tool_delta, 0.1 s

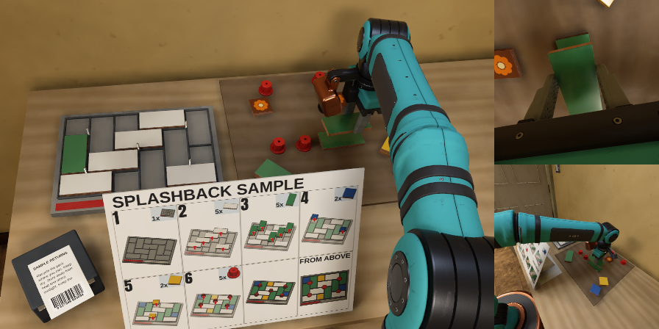R 299 801 727, 0 100 0, 25 0 -97, 49. Base. Camera 884, 5 81 59, 100 -6 0

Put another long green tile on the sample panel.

R500500496500500500491 B500500500
